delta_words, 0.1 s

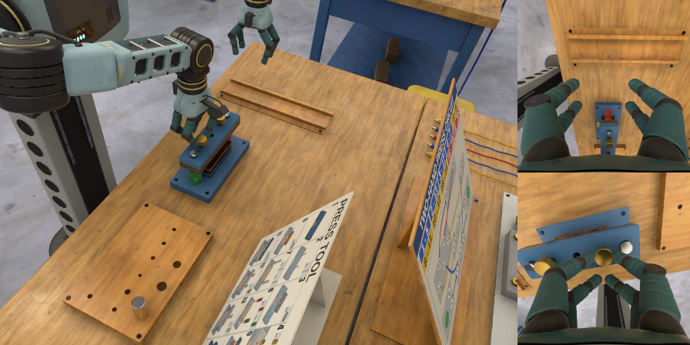R -98 665 703, 0 100 0, -60 0 -80, 21, tips 18 -18 131, 19 19 131, -19 9 128, -19 -10 128. L 29 612 975, 0 100 0, 91 0 -42, 66, tips 19 41 131, 19 -41 131, -19 -41 131, -19 41 131. Camera 803, 5 74 67, 100 -7 0

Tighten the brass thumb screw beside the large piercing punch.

R right 11 away 7 cw 41 close 15t500507498i500490497m500500501r500500501 L right 0 open 1t500501500i500500500m500500500r500500500
